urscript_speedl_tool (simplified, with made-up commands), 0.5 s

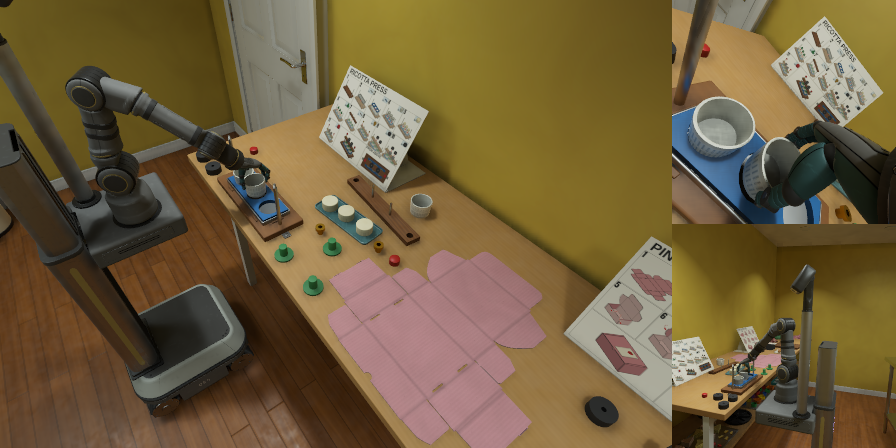R -269 817 1012, 0 100 -1, 82 0 58, 60, tips 13 4 105, 20 76 105, 5 76 105. Base. Camera 1780, 0 71 71, 100 0 0

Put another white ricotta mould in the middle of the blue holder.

speedl(in_tool([-0.003, -0.001, 0.024, 0.00, 0.00, 0.00]), a=5)
rq_move(111)
set_thumb([0.000, 0.000, 0.000])
set_index([0.000, 0.000, 0.000])
set_middle([0.000, 0.000, 0.000])
set_base([0.000, 0.000, 0.000])
